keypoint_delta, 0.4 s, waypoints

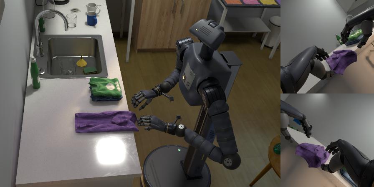R 140 1378 1421, -59 68 -43, -56 -73 -40, 50, tips 14 14 124, 22 80 126, 4 80 126, -13 80 122, -28 83 110. L 171 1381 1284, -71 67 20, 65 74 -17, 50, tips 15 -14 124, 21 -79 126, 3 -80 126, -13 -80 122, -28 -82 110. Base. Camera 1434, 7 66 74, 99 -11 0

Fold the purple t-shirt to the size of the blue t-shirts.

R519523507484500495472450491t500488500i499512500m500512500r500512500l500509498 L516523498491503499475456501t500512500i500488500m501489500r500488500l500490499 B500500500
